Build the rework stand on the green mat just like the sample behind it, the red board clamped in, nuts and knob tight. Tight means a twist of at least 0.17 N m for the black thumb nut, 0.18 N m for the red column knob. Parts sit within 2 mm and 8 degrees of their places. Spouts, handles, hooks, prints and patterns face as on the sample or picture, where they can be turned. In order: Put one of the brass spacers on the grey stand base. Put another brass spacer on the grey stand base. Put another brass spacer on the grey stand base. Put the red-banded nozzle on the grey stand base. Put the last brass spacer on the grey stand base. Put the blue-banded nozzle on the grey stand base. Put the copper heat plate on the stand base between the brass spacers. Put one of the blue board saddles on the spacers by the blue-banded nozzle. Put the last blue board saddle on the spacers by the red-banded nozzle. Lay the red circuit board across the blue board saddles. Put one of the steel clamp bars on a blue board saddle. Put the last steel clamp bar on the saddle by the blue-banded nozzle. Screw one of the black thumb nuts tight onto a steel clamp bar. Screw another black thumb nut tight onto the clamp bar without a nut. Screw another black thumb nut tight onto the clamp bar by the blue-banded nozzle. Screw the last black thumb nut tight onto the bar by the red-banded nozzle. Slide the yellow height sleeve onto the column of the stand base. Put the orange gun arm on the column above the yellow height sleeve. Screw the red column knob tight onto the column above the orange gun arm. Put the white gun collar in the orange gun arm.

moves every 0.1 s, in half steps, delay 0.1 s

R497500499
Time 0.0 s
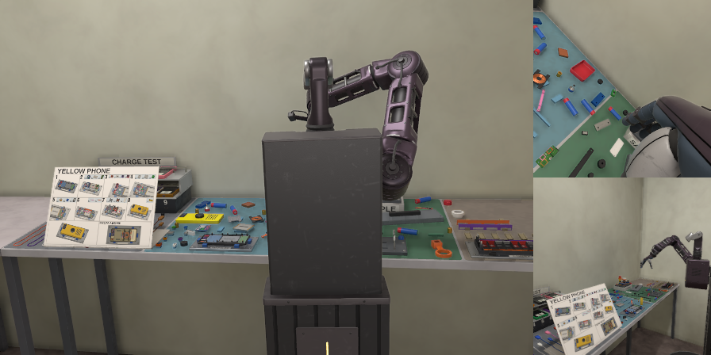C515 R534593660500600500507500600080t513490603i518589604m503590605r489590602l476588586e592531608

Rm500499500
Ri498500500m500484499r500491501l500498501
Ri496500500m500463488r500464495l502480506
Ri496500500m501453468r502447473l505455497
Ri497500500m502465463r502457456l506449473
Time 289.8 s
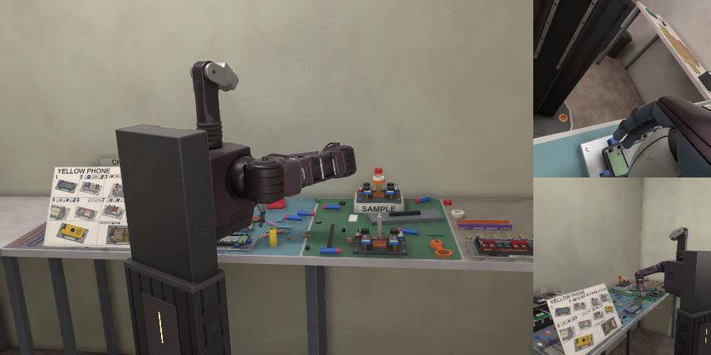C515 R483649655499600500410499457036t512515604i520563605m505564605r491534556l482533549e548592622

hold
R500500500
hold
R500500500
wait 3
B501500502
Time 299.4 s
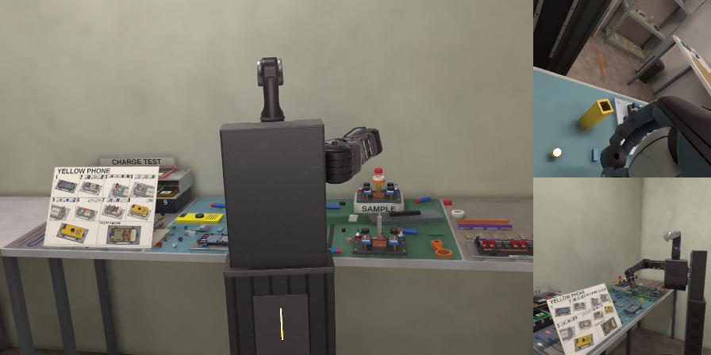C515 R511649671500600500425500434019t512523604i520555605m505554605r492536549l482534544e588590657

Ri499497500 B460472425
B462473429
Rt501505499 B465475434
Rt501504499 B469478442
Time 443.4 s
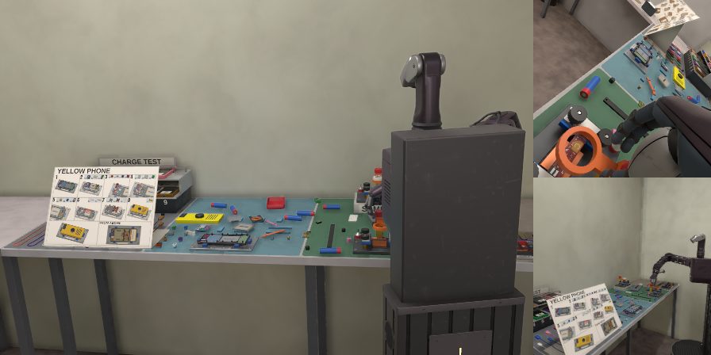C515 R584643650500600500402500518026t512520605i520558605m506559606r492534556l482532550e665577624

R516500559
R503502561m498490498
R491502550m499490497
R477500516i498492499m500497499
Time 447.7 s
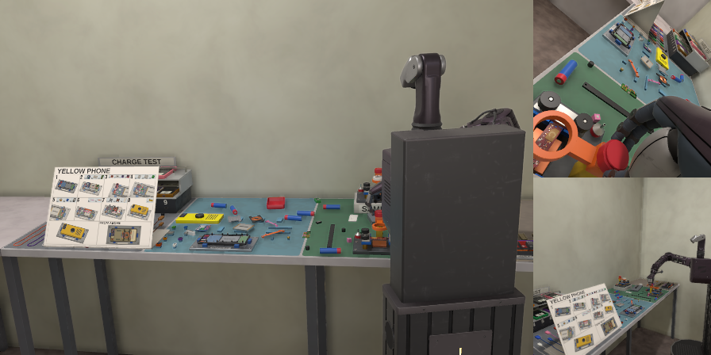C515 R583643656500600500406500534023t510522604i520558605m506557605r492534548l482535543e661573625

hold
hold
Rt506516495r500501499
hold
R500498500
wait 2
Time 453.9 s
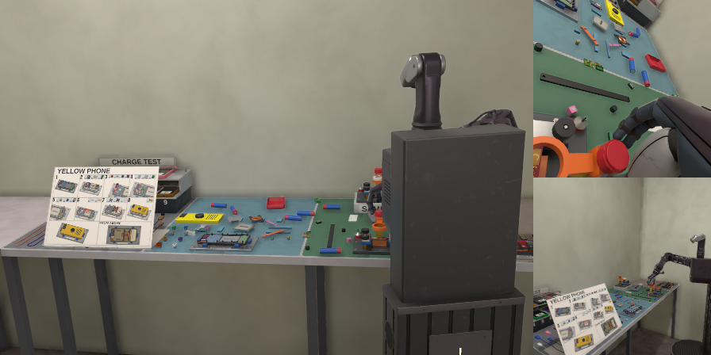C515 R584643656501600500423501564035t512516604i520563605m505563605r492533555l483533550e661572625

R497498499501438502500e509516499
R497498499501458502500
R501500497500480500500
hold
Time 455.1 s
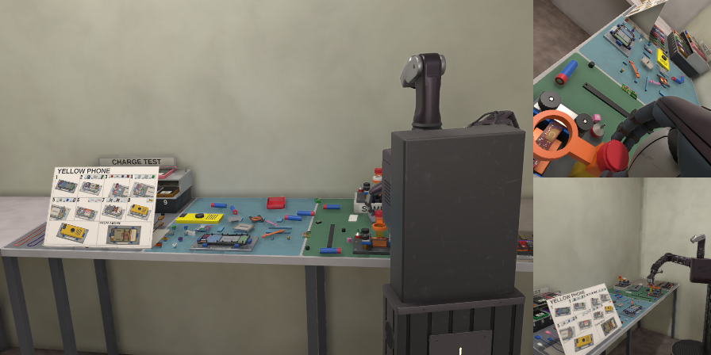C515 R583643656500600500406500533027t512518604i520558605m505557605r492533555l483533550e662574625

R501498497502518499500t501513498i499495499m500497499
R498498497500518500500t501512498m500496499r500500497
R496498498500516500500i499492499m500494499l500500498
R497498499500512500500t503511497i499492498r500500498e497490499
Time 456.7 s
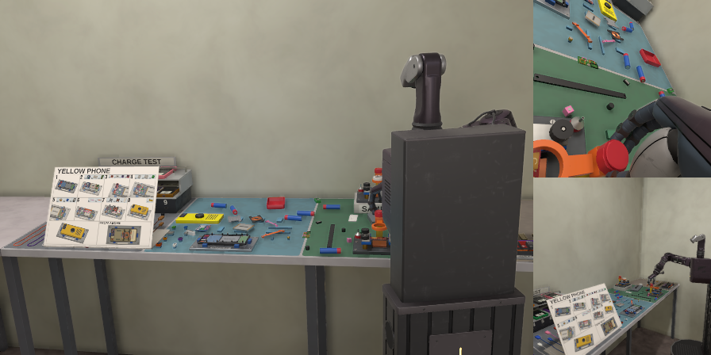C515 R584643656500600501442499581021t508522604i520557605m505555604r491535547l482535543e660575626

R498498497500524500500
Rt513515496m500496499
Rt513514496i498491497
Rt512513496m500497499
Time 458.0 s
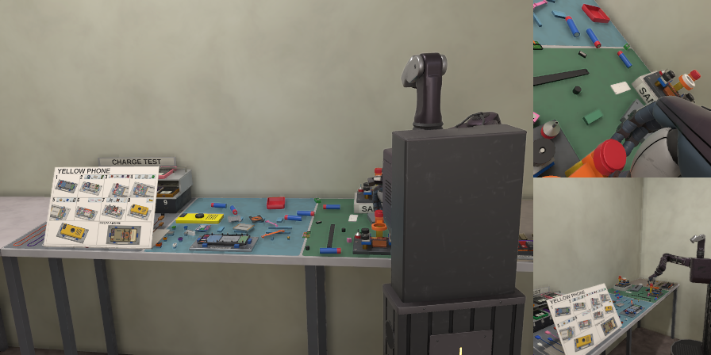C515 R585643656500600501488499599018t505524603i520557605m505553604r492536547l482535543e650574629

R489498495500502500500t513507499i499493498
hold
Rt513507499i500494498m499500500
Rt510505500i500496499
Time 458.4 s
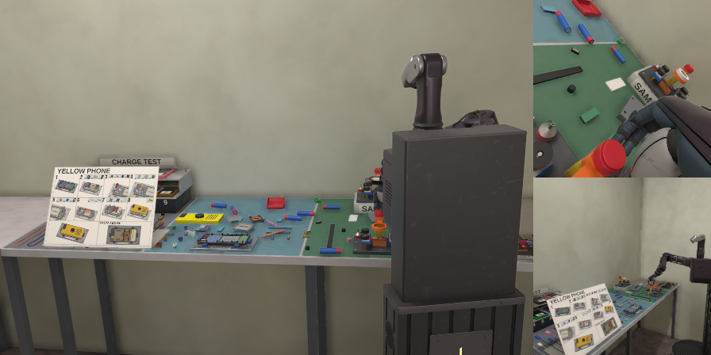C515 R584643656500600501490499600018t505524603i520557605m504553604r492536547l482535543e650574629

Rt503502500i500499500m501500500
Rt500499500i499501500m501501500
Rt501497500i499503500m501503500
Rt501496500i500504500m500505500
Rt506494501i501506500m500507500r500500503l500498502
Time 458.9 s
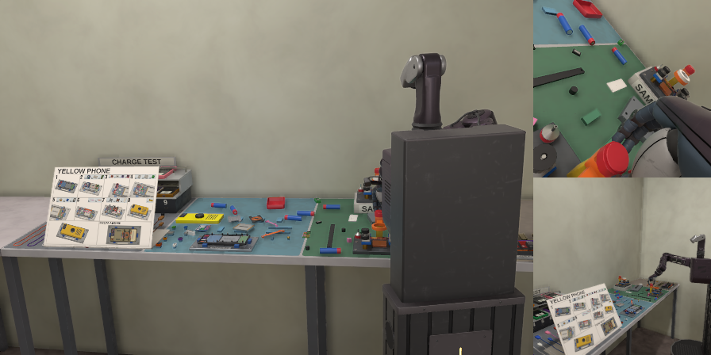C515 R583643656500600501490499600026t503520603i519560605m505557605r492536547l482535543e649574630

Rt509494501i501503500m500507500r500499503l500499502
Rt507497501r500498506l500498505
Rm500501500r500500504l500499502
Rr500500503l501498503
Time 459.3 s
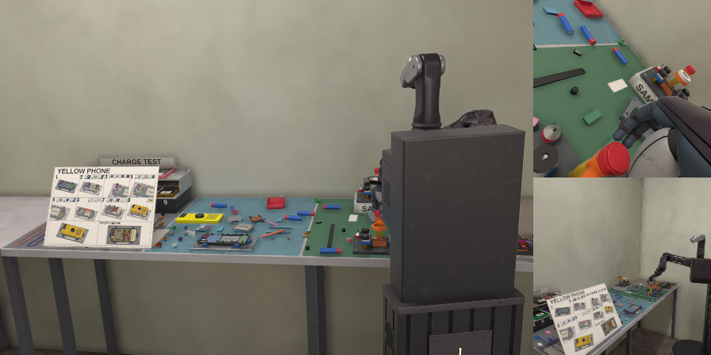C515 R583643656500600501490499600036t512515604i520563605m505564605r492534552l482533547e649574629

Rt501501500m500499501r500500502l501499502
Rr500499503
Rr500500502
Rr500500501l500500501
hold
Rl500501501
hold
R496498498500498500500
R497498499500482500500
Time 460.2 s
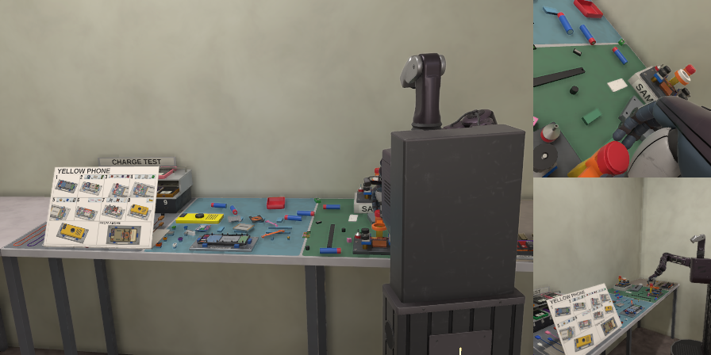C515 R583643656500600501490499599035t512516604i520563605m505563606r492534555l482533550e649574629

R499500498499466498500
R502500499500462500500
R500498500500462500500
R497498499500454500500e528492488
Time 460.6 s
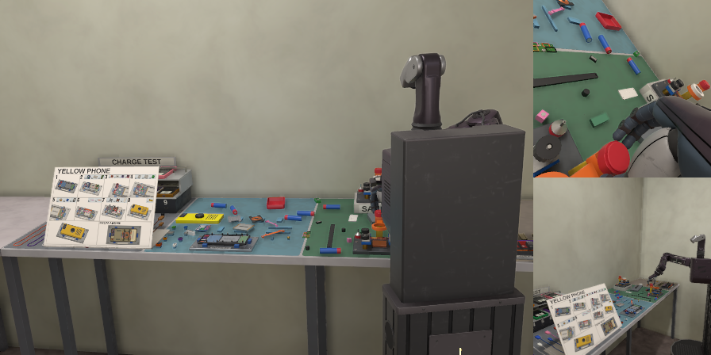C515 R584643656500600501468499595035t512516604i520563605m505563606r492534555l482533550e655574628

R496500498500446500500
R499500498500442500500
R499498498500442500500
R499498498500442500500
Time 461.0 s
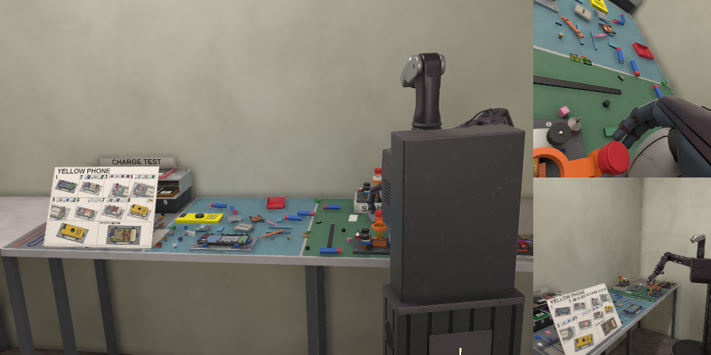C515 R583643656500600500434500575035t512516604i520563605m505563606r492534555l482533550e660572625

R499500498499442498500e504488495
R499500498500440500500
R497498499501444502500
R497498499501464502500
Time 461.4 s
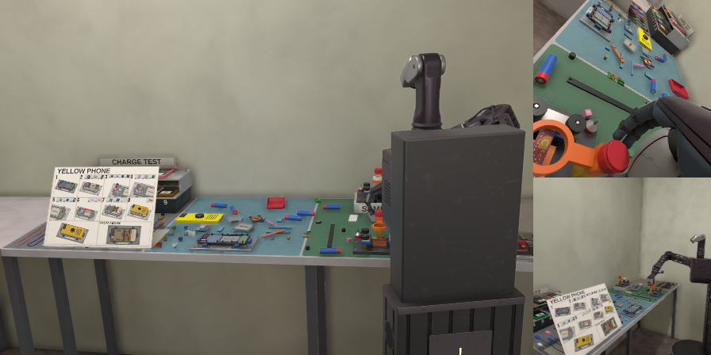C515 R583643656500600500409500542035t512516604i520563605m505563606r492534555l482533550e661571624

R498500497500486500500
hold
hold
Rt500505500i500495500m500494500
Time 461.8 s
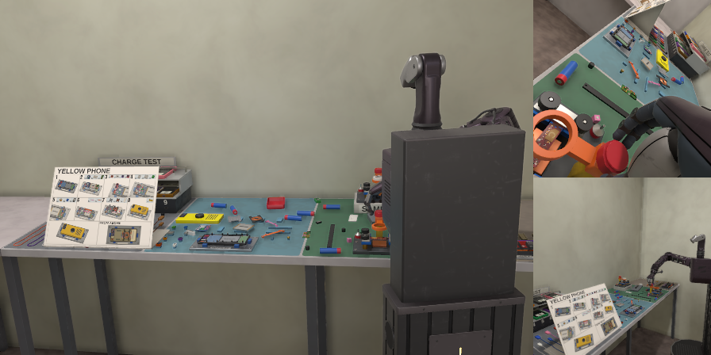C515 R583643656499600500405499532035t512516604i520563605m505563606r492534555l482533550e661573625

hold
Ri500495500m500494500
Rt501500500m500499500
R499498498502504499500t501506499m500497499r500500499
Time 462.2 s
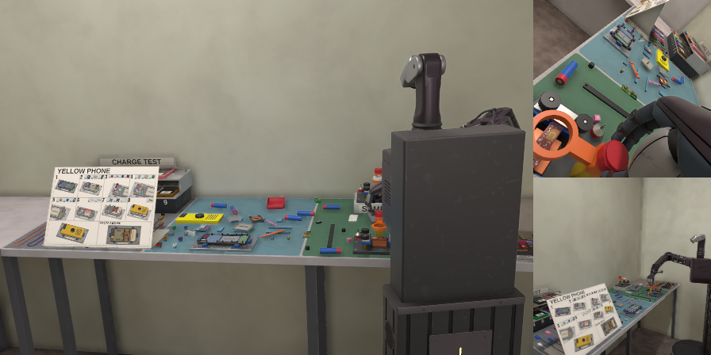C515 R583643656499600500405499532027t513518605i520558605m505558606r492534555l482533550e661573625

R499498498502508499500t501514496i499495498m500494497r500500497l500500498
R499500498499512498500t501518495i499492498m500492497
R498500497500516500500l501500498e502498499
R498498497500518500500t501517496i499491498m499491497r500500498l501500498
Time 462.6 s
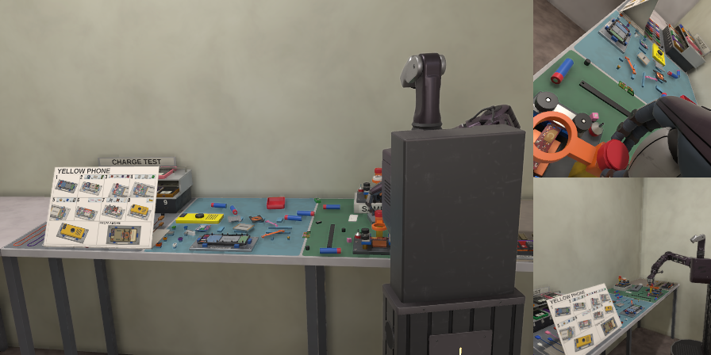C515 R583643656500600500408500540023t512521604i520558605m506557605r492534553l482533548e661571625

R499498498500518500500r500500498
R499498498500512500500t503516496r500500498l500500498
Rt504516495r500500498l500500498
hold
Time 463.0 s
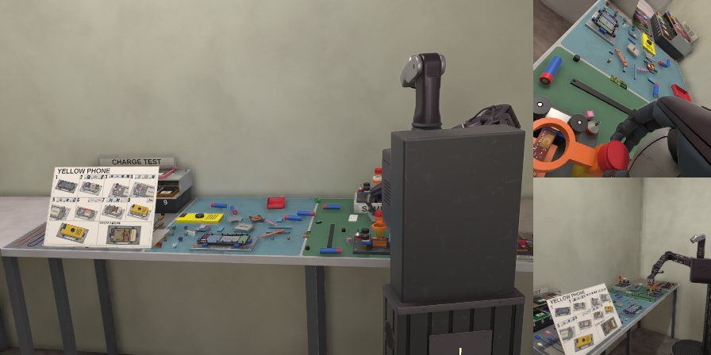C515 R583643656500600500412500547023t510521604i521557605m505556605r492534550l482533546e661571624

Rt505517495r500500498l500500498
hold
hold
Rt505516496i498491498r499501499l500501499
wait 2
R500498500502516499500
R500498500502532499500t506517495m500492497r500501499l500501499
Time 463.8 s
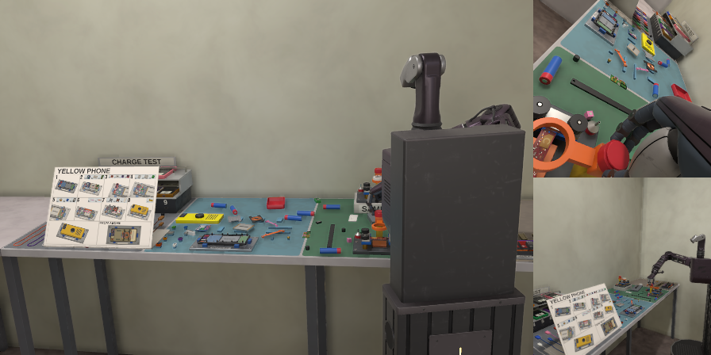C515 R583643656500600500412500548023t511521604i521557605m505556605r491535548l482534543e661570624

R499498498500538500500
R499498498500538500500
R499498498500540500500t507515496m500493498r500501500
R497498495500540500500
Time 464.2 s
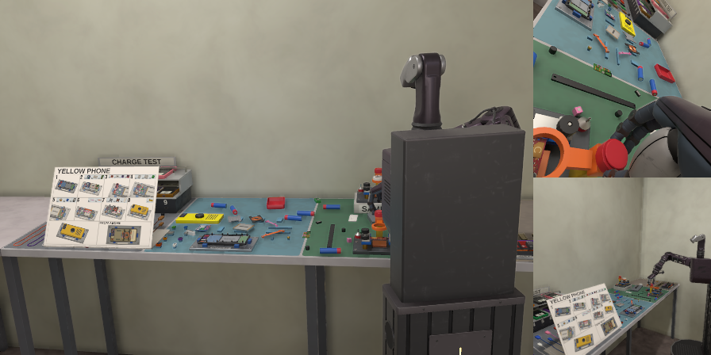C515 R584643657500600500428500570021t510522604i520558605m505554604r491535547l482535542e661573625

R497498495500538500500t508514496m500496499
R498498497500536500500
R497498495500524500500t511513497m500497499
Rt511511497m500498499
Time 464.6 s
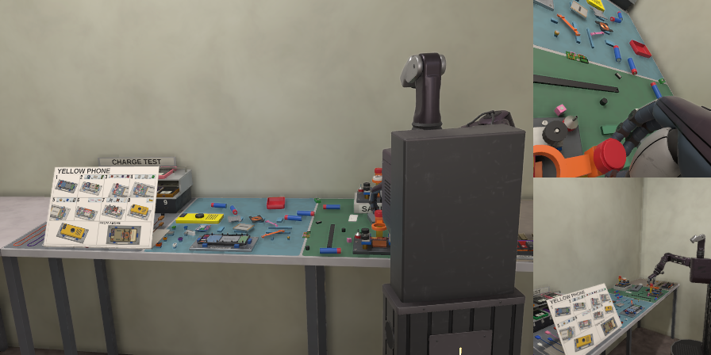C515 R584643657500600500449500586020t509523603i520557605m505553604r491536547l482535542e659575626

Ri498492498
Rt510510498m500499500
R494496495500502500500t510509498
R491496494500514500500
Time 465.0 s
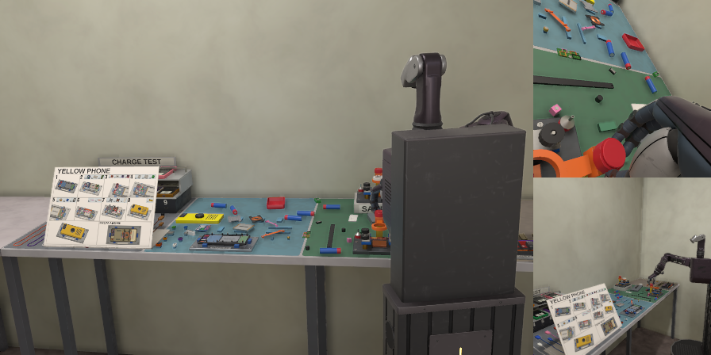C515 R585643657500600501452499587020t509523604i519557605m505553605r491536547l482535542e659575626

R490498492500528500500
R490498492500536500500i499493498m500500499
R490498492500538500500e469496512
R491498494498538501500t511508498i499494498e464492511
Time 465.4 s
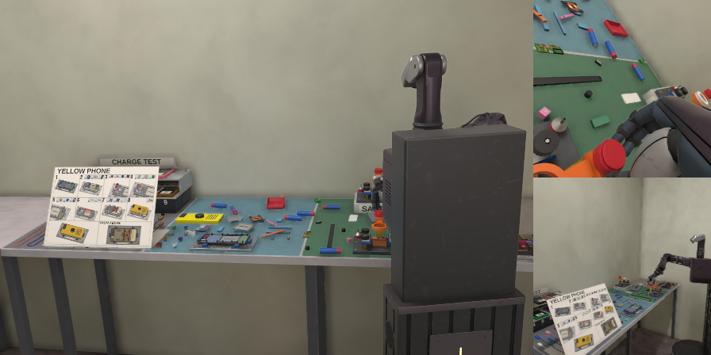C515 R584643657500600501473499596020t506523603i519557605m505554604r491536547l482535542e654576628

R491498494498536501500t512510498i499493498m500499500e465488509
R491498494500524500500t514511498m500497499
Rt515512498i499492498m500496499
hold
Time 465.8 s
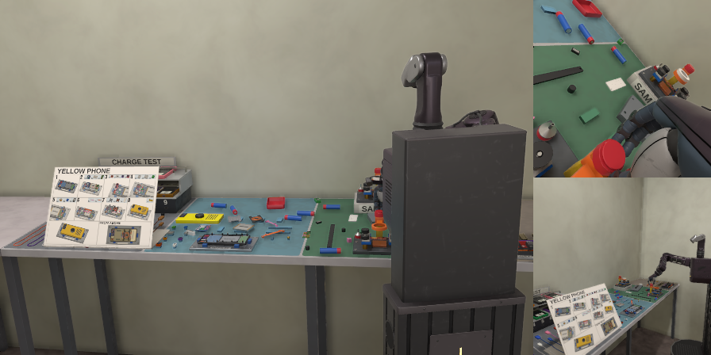C515 R585643656500600501491499600017t505524603i519556605m505552604r491536547l482535542e650574629

Rt514510498m500498499
Rt510507499i499495499m500499500
Rt504502500i500498500e497490499
Rt500499500i500501500m500501500
Rt501497500i500503500m500503500
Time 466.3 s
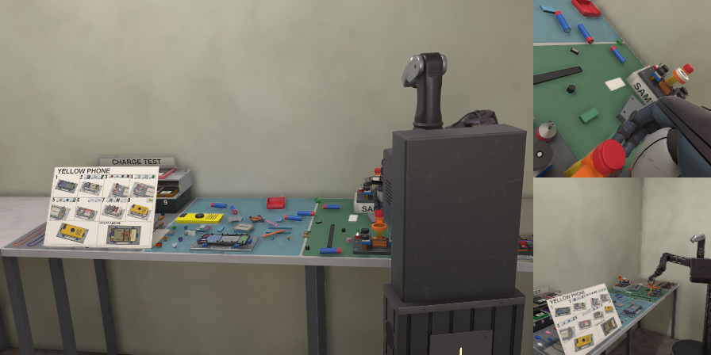C515 R584643657500600501490499600018t503524603i519557605m505552604r491536547l482535542e649573629

Rt503495500i500505500m500505500
Rt507490501i500509500m500511500r500498502l500499503
Rt510490501i501506500m501512500r500497503
Rt508494501r500500504l501498505
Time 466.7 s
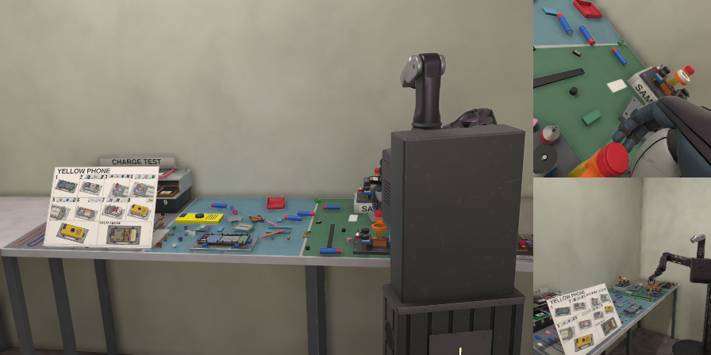C515 R583643656500600501490499600034t507516604i519564605m505561604r492535548l482534544e649573629

Rt504499501m500502501r500500503l500499502
Rr500500502l500500501
Rr500500502l500500501
Rm500499500r500500502e494486499
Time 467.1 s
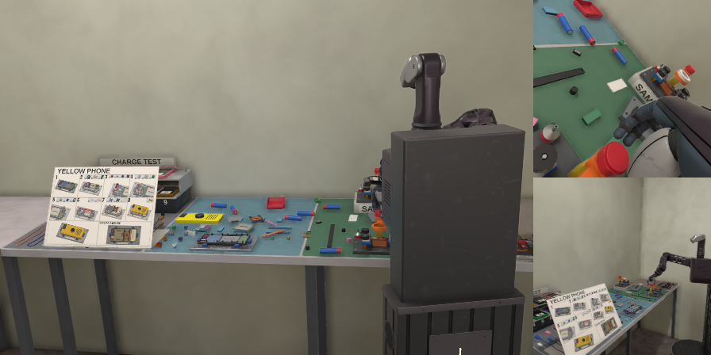C515 R583643656500600501490499600041t513513605i520566605m505566605r492534552l481533547e649573629

hold
Rr500500502l501500501
R499496498l501500501
R499492498l500500501
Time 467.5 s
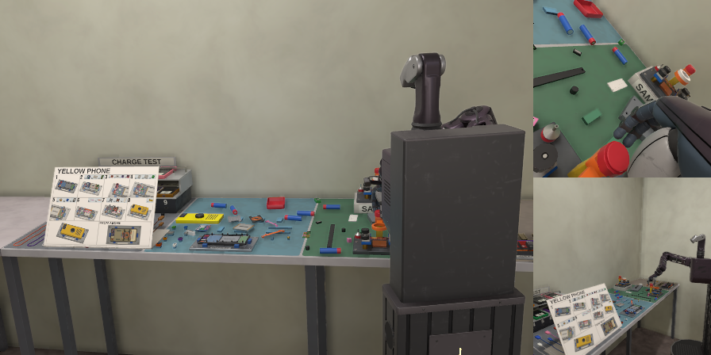C515 R583643656500600501490499600040t513513605i520566605m505566605r492534554l482533548e648571629

R499488498r500500501l500500501
R496480498l500500501
R496472498e498476494
R498478497
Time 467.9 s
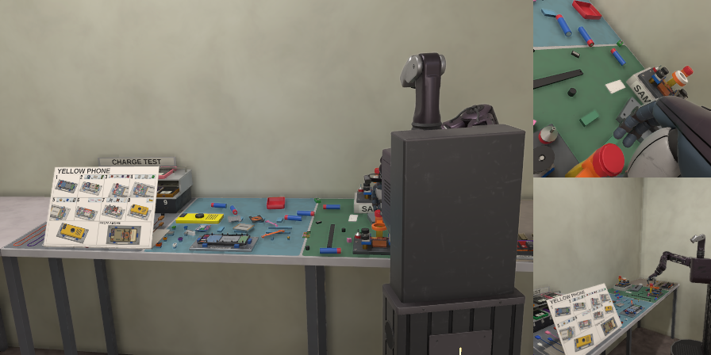C515 R583640656500600501490499600040t513513605i520566605m505566605r492534555l482533550e649569628

hold
hold
hold
Ri500501501m500499500
Rt499495500i498507501m500491496
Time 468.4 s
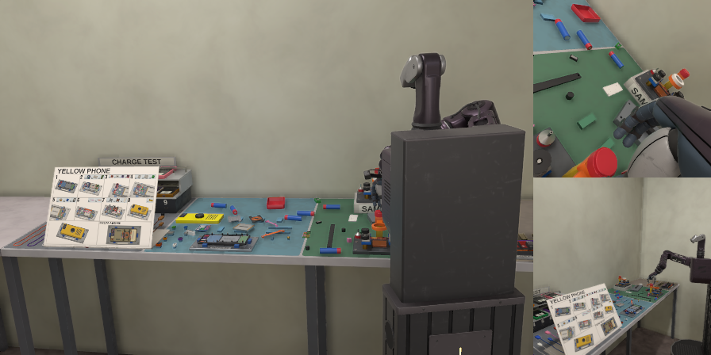C515 R583638656500600501490499600040t513513605i520566605m505565605r492534555l482533550e649568628

Rt500486501i496515501m499478483
Rt500480499i496517499m500474467
Rt500482497i495515497m500483468
Rm501493478
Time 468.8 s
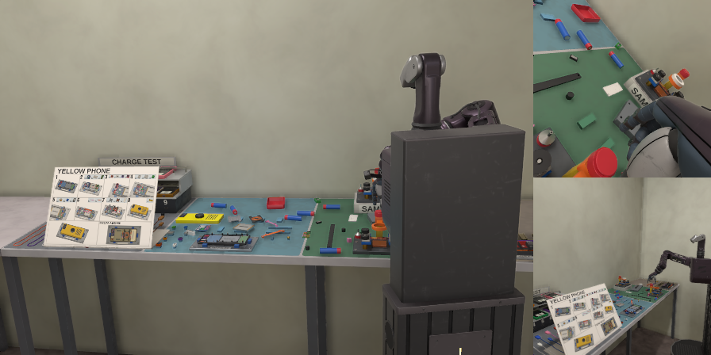C515 R583638656500600501490499600054t513495605i515584605m505538574r492534555l482533550e649568628

Rt500495499m501498489
hold
Ri499501500m500500497
hold
hold
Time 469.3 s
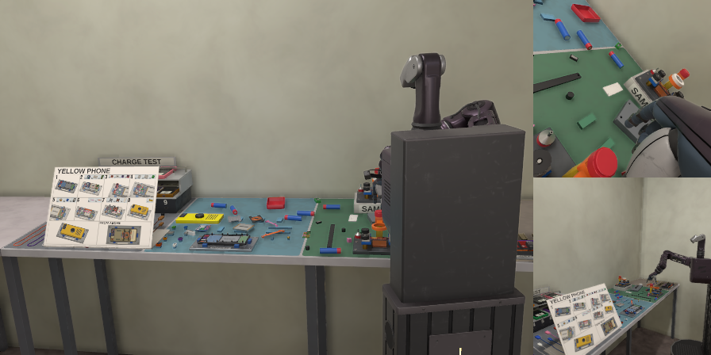C515 R583638656500600501490499600061t512489603i513589604m505536563r492534555l482533550e649568628

hold
R528504505499498498500t500515501i500490501
R561510514499496498500t500516501i500488501
R588514522500494500500t500513501i500487501
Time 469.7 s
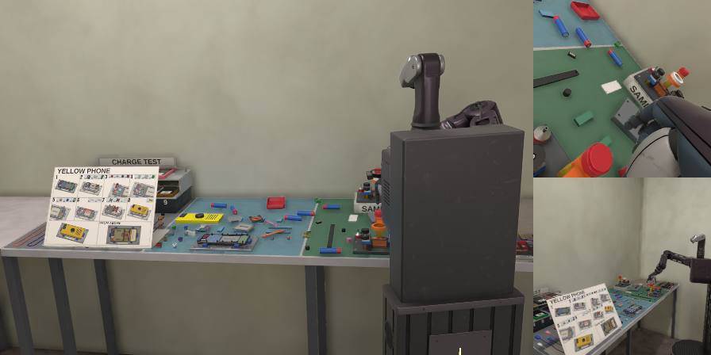C515 R589639658501600500489500599045t513501605i513580605m505537563r492534555l482533550e655569626

R600516528501494502500t500503500i500495501e591514459
R605518532500492500500t500510500i500487500m500500498r500500498l500500499e585510454
R604518538500492500500t500504500i500497500m500500499r500499500l501500500e581524452
R604518545500494500500t501510500i501492500m500500498r500500499l500500499e576538452
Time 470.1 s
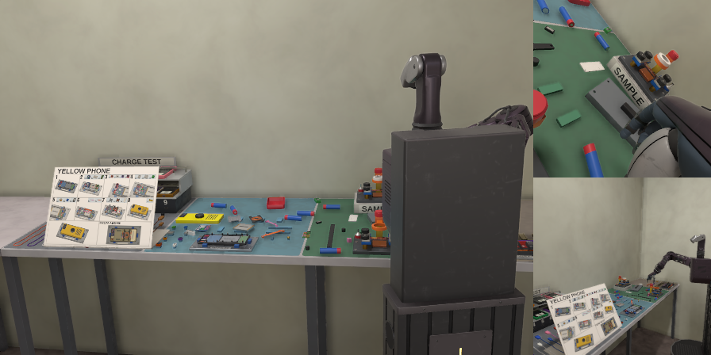C515 R611643665500600500483500599030t513510605i513568606m505537561r492534554l482533549e673572617

R605518549500494500500t500496500i500504500m500500501r500500501l500500501
R599516556502494499500e544528465
R596514562502494499500e529526475
R591514568
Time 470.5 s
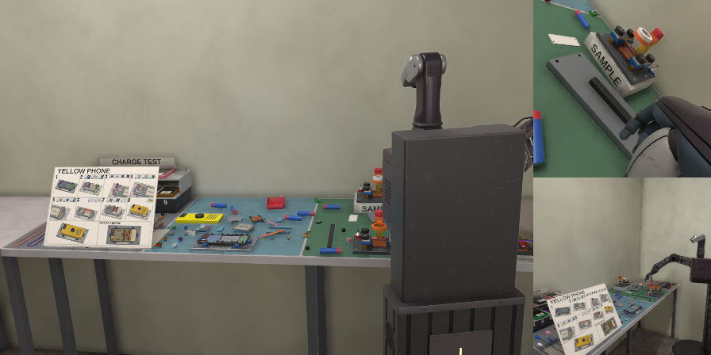C515 R633647677500600500479500598034t513507605i513572606m505537562r492534555l482533550e683579610

R588514575500496500500
R585514580501494497500
R580512581501494497500
R576514579502494499500
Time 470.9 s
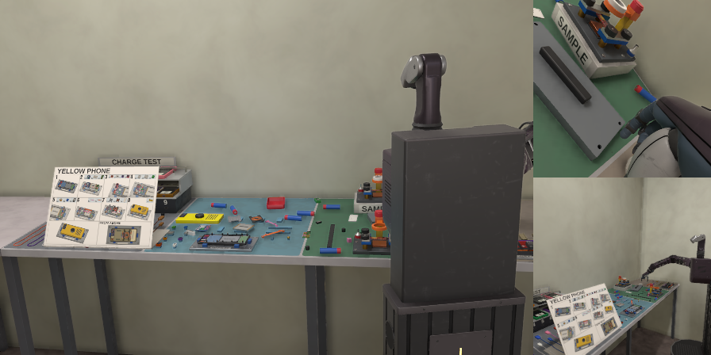C515 R651650694500600500476500597035t513506605i513572606m505537562r492534555l482533550e680583613

R568518570
R546528546502496499500
R521534524
R505524507
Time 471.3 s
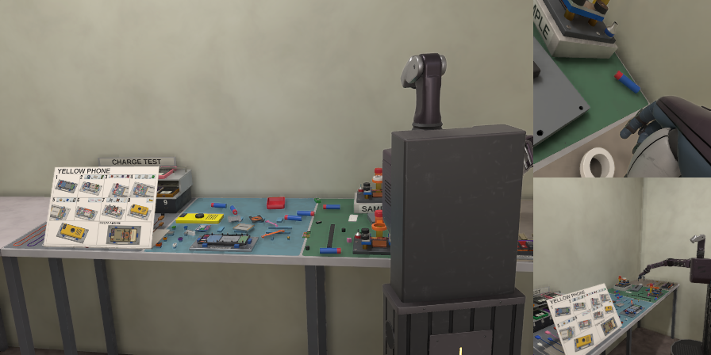C515 R662655705500600500473500596036t513506605i513572606m505537562r492534555l482533550e673593619

hold
hold
hold
hold
hold
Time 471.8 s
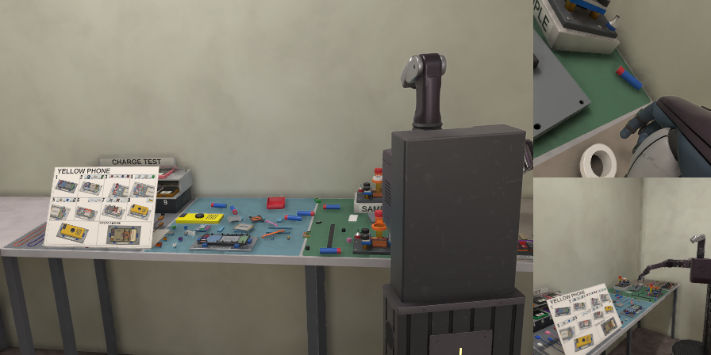C515 R662657705500600501473499596036t513506605i513572606m505537562r492534555l482533550e673594619

hold
R496498498
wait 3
R499504496
R499512496
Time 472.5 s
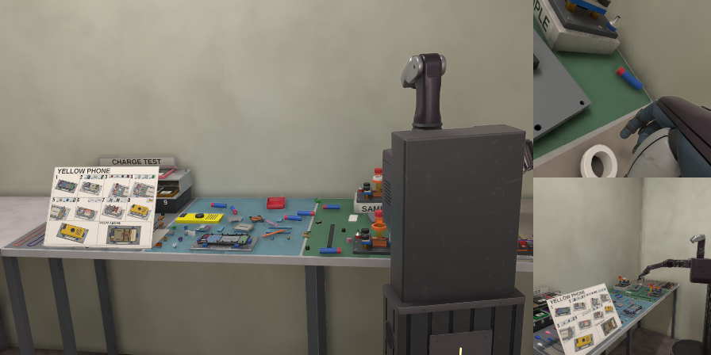C515 R662657705500600501473499596036t513506605i513572606m505537562r492534555l482533550e673594619

R499522496
R499528498
R497522499
R497514499
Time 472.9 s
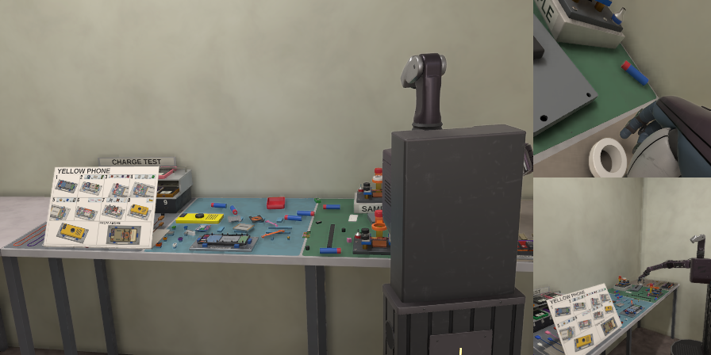C515 R662662705500600500473500596036t513506605i513572606m505537562r492534555l482533550e672598620

R498504497
hold
hold
hold
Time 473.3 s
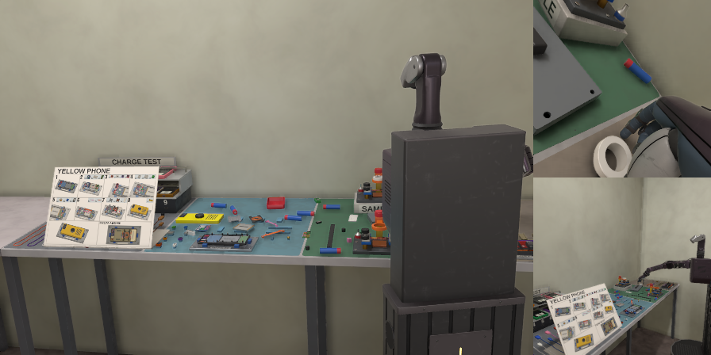C515 R662663705500600501473499596035t513506605i513572606m505537562r492534555l482533550e672598620

R499498498t500504500i500496500
hold
R499498498i500496500
Rt500504500i500496500
Ri500496500
Rt500503500
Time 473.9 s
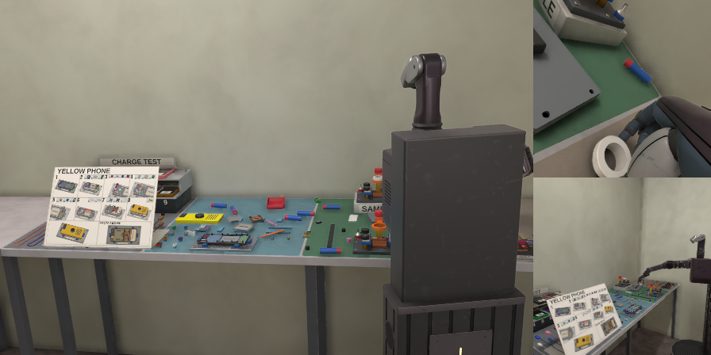C515 R662663705500600501473500596027t513512605i513566606m505537562r492534555l482533550e671598620

Ri500496499
Rt500507499i500491499m500500498r500500499l501500499
Rt500512498i501488498m500500497r500500497l501500498
hold
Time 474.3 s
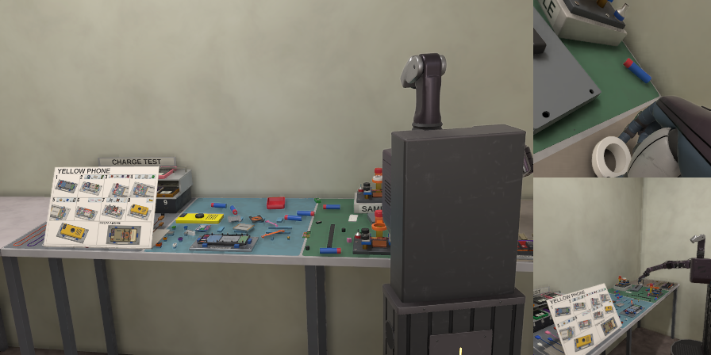C515 R662663705500600501473500596024t513513605i512563605m505537561r492534554l482533549e671598620

Rt501510499m500500497l501500498
Rt501507499i501493499r500500498l500500498
Rt501505499i501495499m500500497r500500498l500500498
Rt500504500i500496500r500500498
Rt500503500i500497500m500500499r500501499l500501499
